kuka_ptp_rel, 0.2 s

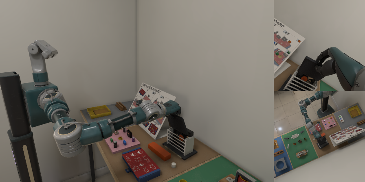R joints 107 104 -97 89 112 -28 -22, 504 -595 1031, 61 3 -79, 79 -10 61, 5, tips 16 36 124, 24 57 125, 7 56 125, -10 43 56, -22 42 51. Torso joints 592. Base. Camera -185 -1053 1415, 65 70 -30, 73 -68 0

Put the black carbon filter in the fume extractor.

PTP_REL {A1 -0.05, A2 0.13, A3 -0.85, A4 0.43, A5 0.23, A6 1.00, A7 -1.51}
GRIP(0.0)
